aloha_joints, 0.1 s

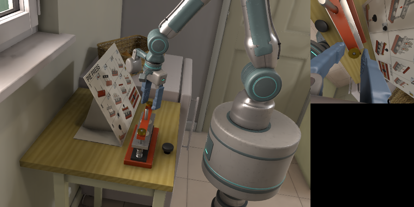R joints -4 15 130 -7 30 136, 444 12 146, 8 -5 -99, 80 -60 10, 46. Torso joints 170. Base. Camera 348 1070 710, 5 -88 -47, -99 -11 11
[-0.065, 0.265, 2.266, -0.118, 0.531, 2.376, 0.51, 0.170, 0.000, 0.000, 0.000]

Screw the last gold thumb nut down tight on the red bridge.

[-0.061, 0.262, 2.270, -0.028, 0.502, 1.751, 0.51, 0.170, 0.000, 0.000, 0.000]
